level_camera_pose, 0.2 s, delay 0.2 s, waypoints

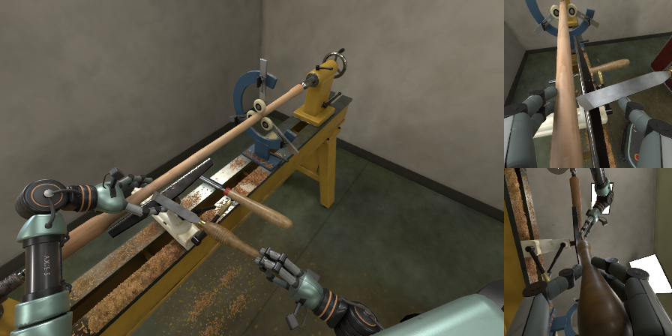R 22 543 225, -83 -15 53, 14 -99 -5, 12, tips 0 -15 143, 12 12 144, -12 16 146. L -274 521 395, 60 62 52, 61 7 -79, 90, tips 0 54 146, 12 -52 147, -12 -53 146. Base. Head -17 46. Camera 1659, 0 72 69, 100 0 0
R505636306417485553514401495012t500500500i500500500m500500500 L431630349560562552561507421090t500500500i500500500m500500500 B500500500 E500500

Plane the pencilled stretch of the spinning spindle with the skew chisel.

R505635306417484553515401494000t500521490i500486494m500480491 L433632348561562549560503420076t500500499i500499500m500532497 B500500499 E497499
